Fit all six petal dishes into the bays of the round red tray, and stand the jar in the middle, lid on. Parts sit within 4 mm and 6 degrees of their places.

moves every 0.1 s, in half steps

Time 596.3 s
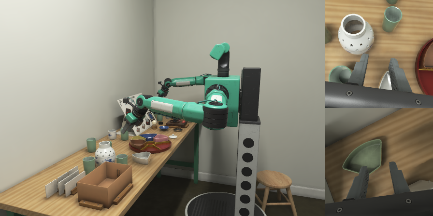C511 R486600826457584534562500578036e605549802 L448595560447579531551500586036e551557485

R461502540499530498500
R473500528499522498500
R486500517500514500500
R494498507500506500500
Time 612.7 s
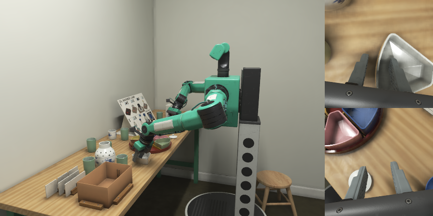C511 R506618677450580465443500582040e557563786 L462635560463588528560500580036e548556486

L501498502500500500464
hold
L503498501
hold
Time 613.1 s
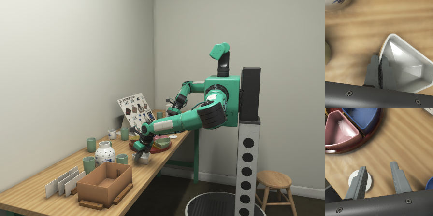C511 R506618677450580465443500582040e557563786 L462635560463588528560500580004e548556486

hold
hold
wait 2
L503482501
L505464506500496500500
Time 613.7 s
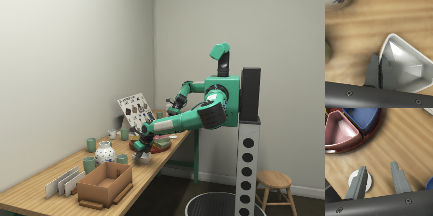C511 R506618677451580465443500582040e557563786 L462634560463589528560500580004e549556486

L512448525500486500500
L522442547500474500500
L528450562500466500500
R503500501 L531462567500462500500
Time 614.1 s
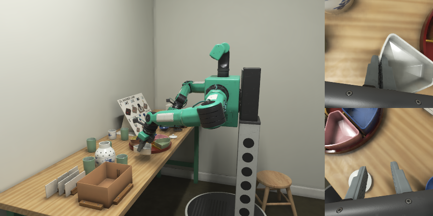C511 R506618677450580465443500582040e557563786 L465625567459589522548500588004e547556487

L534470568500462500500
L533474566500462500500
L534478568500462500500
Re500502500 L534484568500462500500e398494551
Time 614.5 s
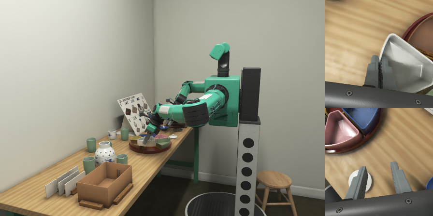C511 R506618677450580465443500582040e557563786 L472619583454589508519501598004e530556492

L533494562500464500500e399492558
L528504551500470500500
L520516535502480499500
L509522516
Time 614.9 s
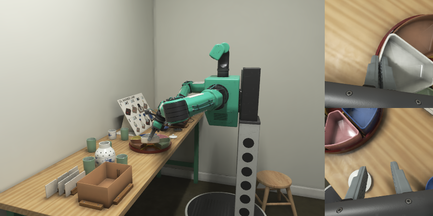C511 R506618677450580465443500582040e557563786 L477619593453588498498501600004e512556503

L506514504
hold
L503498501
hold
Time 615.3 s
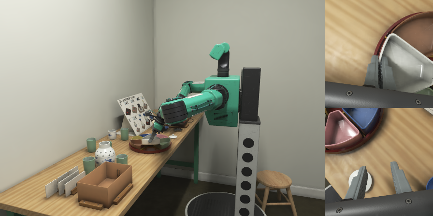C511 R506618677450580465443500582040e557563786 L478622594454589498496500600004e512557504

hold
hold
L502512499500498500500
L500528500
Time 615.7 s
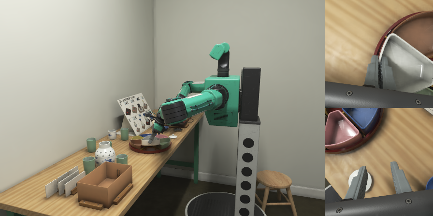C511 R506618677450580465443500582040e557563786 L478623594454589498496500600004e511557504

L500540500499498503500
L503542501
L504534500500500500500
L503524501
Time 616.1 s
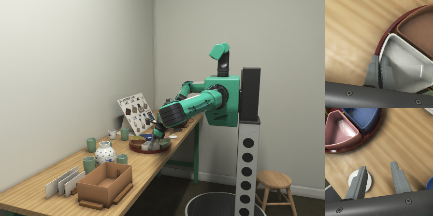C511 R506618677450580465443500582040e557563786 L478633594453588497495501600004e509560506

L503512501
hold
hold
L503498501
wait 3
L502498499500500500518
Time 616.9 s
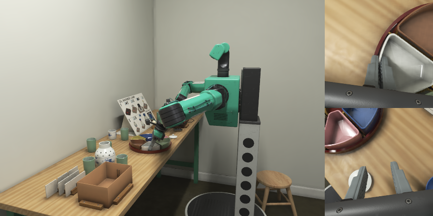C511 R506618677450580465443500582040e557563786 L478634594453588497495501600004e509561506

hold
hold
hold
L501492502
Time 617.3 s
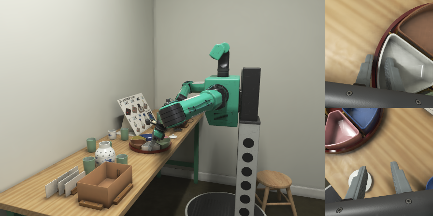C511 R506618677450580465443500582040e557563786 L478634594453588497495501600022e509561506

L503478501
L495460509500502500500
L477442526500504500500
L457438546500508500540
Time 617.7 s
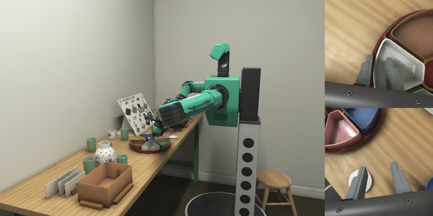C511 R506618677450580465443500582040e557563786 L475626596453588498496501600022e508559507

L438450566500514500540e446478551
L427466580500516500540e436480562
L424474583501516502535e439486568
L425478581501516502500e446490569
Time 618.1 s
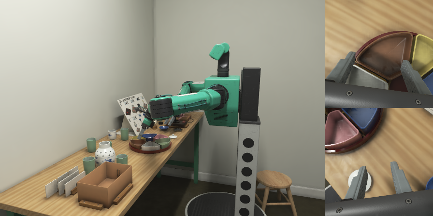C511 R506619678451580465443500582040e557563786 L460618611454589503507501600086e496555519

L423478582501516502500e450490567
L424480583501518502500e453492570
L424482583500518500500e456494576
L421484582500516500500e459498574
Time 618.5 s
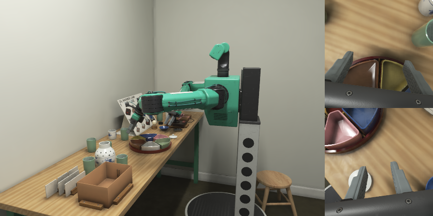C511 R506618677450580465443500582040e557563786 L443614629455589509520501598086e486553534

L423486582503516501500e463496578
L423488582501516502500
L423492582501516502500
L422494584501518502500
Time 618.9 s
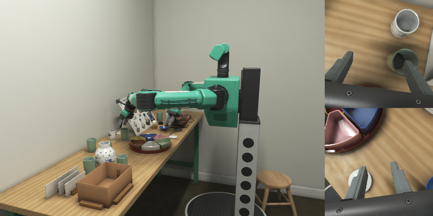C511 R506618678450580465443500582040e557563786 L426612647456589514531500595086e478552551

L423504582501518502500
L427514575501516502500
L437532564501514502500
L452540549501510502500
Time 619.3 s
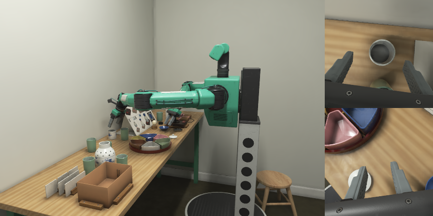C511 R506618678450580465443500582040e557563786 L410615663458589520543500590086e474556569

L475538527
L491526509501502502500
L499512498
hold
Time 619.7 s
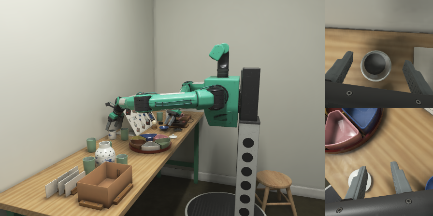C511 R506618678450580465443500582040e557563786 L406621667458588521545500589086e473560574

hold
hold
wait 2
L503500497
hold
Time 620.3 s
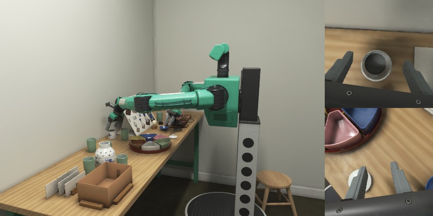C511 R506618678450580465443500582040e557563786 L406621667458588521545500589086e473560574

L501498497
hold
hold
L503514497e498502510
L503528497
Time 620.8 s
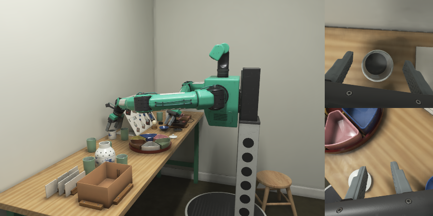C511 R506618678450580465443500582040e557563786 L406622666458588521545500589086e473560574

L502532499
L502528499
L502516499
hold
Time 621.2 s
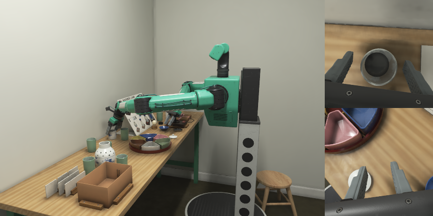C511 R506618678450580465443500582040e557563786 L406629666458588521545500589086e473562575

hold
L502498499500500500460
L502498499500500500460
L502498499500500500460
L502498499500500500460
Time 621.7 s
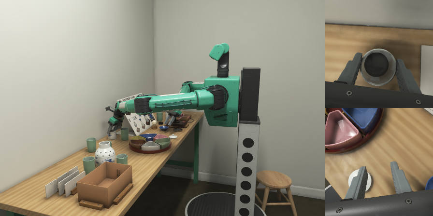C511 R506618678450580465443500582040e557563786 L406629666458588521545500589057e473562575

L502498499500500500490
L502498499500500500490
L502498499500500500490
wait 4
L502482499
L504462498
L507434497
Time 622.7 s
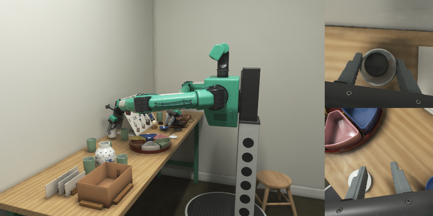C511 R506619678451580465443500582040e557563786 L406625666458588521545500589057e473561574

L512414492
L524402485
L540404477500498500500
L557418467
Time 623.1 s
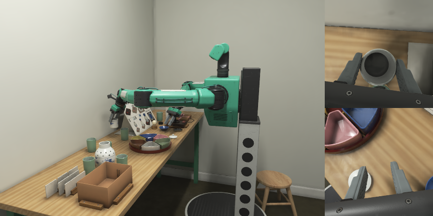C511 R506618678450580465443500582040e557563786 L412604663458588521544500590057e474552568

L573436458
L585462450e516476433
L590480447e518480434
L596498445499498498500
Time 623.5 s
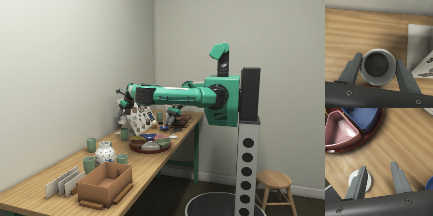C511 R506618678450580465443500582040e557563786 L427597654457588521544500590057e478545553

L597512447
L595518448
L595522448500498500500
L594526446e525510444
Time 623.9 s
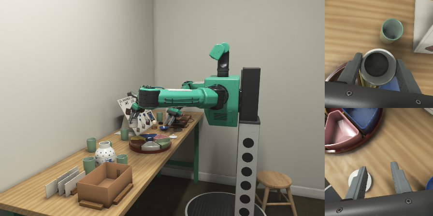C511 R506618678450580465443500582040e557563786 L447600643457588520543500590057e483547540

L592528447e526512446
L593532448e526516451
L589536450499498498500e525518453
L578540455e522520466
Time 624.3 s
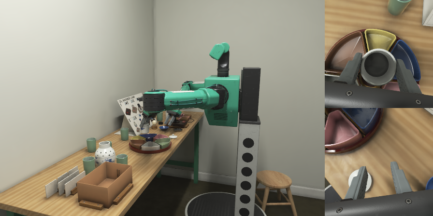C511 R506619677450580465443500582040e557563786 L469608631457588520542500591057e489550529

L565542464e517522475
L541536479
L518528492
L506516499
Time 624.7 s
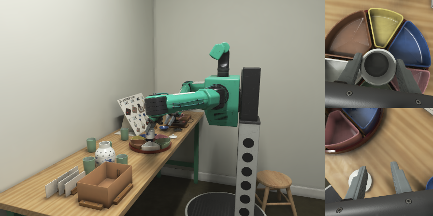C511 R506618677450580465443500582040e557563786 L476616627457588519542500591057e491554525

hold
hold
hold
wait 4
L501514502
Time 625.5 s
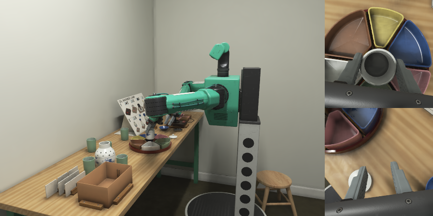C511 R506618677450580465443500582040e557563786 L476616627457588519542500591057e491554525

L502530504
L503540501
L503540501
L504534500
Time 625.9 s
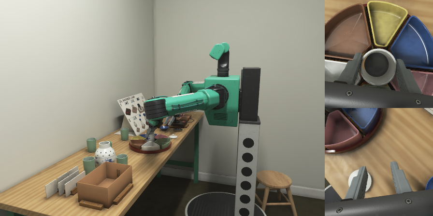C511 R506618677450580465443500582040e557563786 L475624627457588519541500591057e491559526

L504524500e497510503
L502512499e497500503
hold
hold
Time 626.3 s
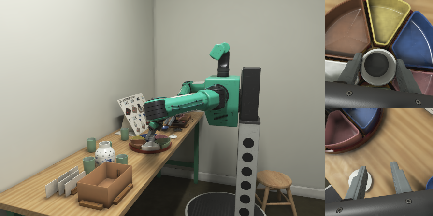C511 R506618677450580465443500582040e557563786 L476627627457588519542500591057e490560527

hold
L502498499
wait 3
L500498500500500500521
hold
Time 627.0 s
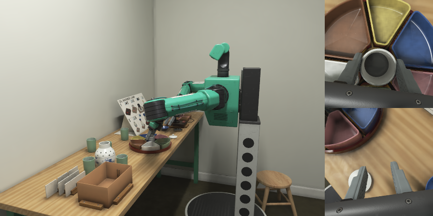C511 R506618677450580465443500582040e557563786 L476627627457588519542500591062e490560527

hold
hold
R503500497 L503494501
R508506490 L503482501
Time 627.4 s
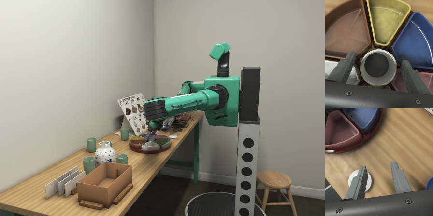C511 R506619677450580465443500582040e557563785 L475626627457588519542500591078e490559527

R517514479 L499464494500498500500
R526526466500498500500 L491442480501496502500
R533532456 L480430461502496504500
R533532456e469540470 L469436437502492504500e550470437
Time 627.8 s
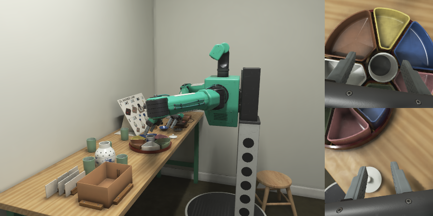C511 R510623672451580465442500581040e552570781 L474618625456588519540500592078e494555521

R529526462e474532477 L459446420503490505500e566478428
R520518476e484522483 L454456413503488507500e575490428
R512510488 L452462410502488508500e573500433
R506504495 L453464412501488506500e573500438
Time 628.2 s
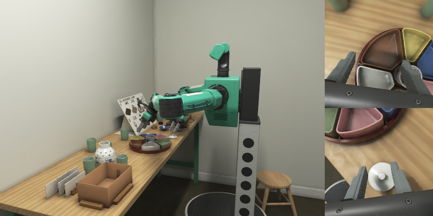C511 R515628665451580465442500582040e548575777 L464606605451585517532500595078e510552505

L453466412501488506500e570502446
L452466410502488508500e569506453
L454466415502488508500
L460470422501490506500
